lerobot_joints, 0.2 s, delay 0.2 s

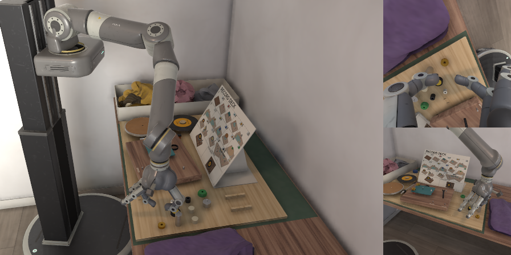R joints 11 90 -58 80 64 69 88, 476 -443 96, 0 1 -100, -96 27 1, 32, tips 0 -29 157, 30 122 159, 0 26 161, -30 125 157. Torso joints 969. Base. Camera 602 -1379 959, -3 87 -50, 100 5 3
{"j1.pos": 11.5, "j2.pos": 89.6, "j3.pos": -57.5, "j4.pos": 79.8, "j5.pos": 63.9, "j6.pos": 69.0, "j7.pos": 87.5, "grip.pos": 21, "thumb_x.pos": 0.0, "thumb_y.pos": -28.9, "thumb_z.pos": 157.4, "index_x.pos": 30.3, "index_y.pos": 122.4, "index_z.pos": 159.1, "middle_x.pos": 0.0, "middle_y.pos": 26.4, "middle_z.pos": 160.7, "ring_x.pos": -30.3, "ring_y.pos": 124.8, "ring_z.pos": 156.8, "t1.pos": 969.1, "forward.pos": 0.0, "left.pos": 0.0, "turn_left.pos": 0.0}

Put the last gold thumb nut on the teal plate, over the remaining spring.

{"j1.pos": 13.7, "j2.pos": 94.9, "j3.pos": -56.9, "j4.pos": 73.6, "j5.pos": 66.8, "j6.pos": 66.7, "j7.pos": 95.7, "grip.pos": 21, "thumb_x.pos": 0.0, "thumb_y.pos": -28.3, "thumb_z.pos": 157.5, "index_x.pos": 30.3, "index_y.pos": 125.6, "index_z.pos": 155.9, "middle_x.pos": 0.0, "middle_y.pos": 26.5, "middle_z.pos": 160.6, "ring_x.pos": -30.3, "ring_y.pos": 124.6, "ring_z.pos": 157.1, "t1.pos": 969.3, "forward.pos": 0.0, "left.pos": 0.0, "turn_left.pos": 0.0}
